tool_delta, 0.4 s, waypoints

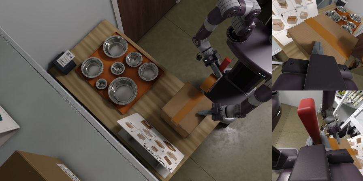R 374 1449 551, 52 35 -78, -63 -45 -63, 26. L 273 1580 354, -85 52 8, 9 0 100, 0. Base. Camera 2649, -6 95 30, 100 7 0

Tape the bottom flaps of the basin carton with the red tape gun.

R500500499499500498474 L492501503500497499500
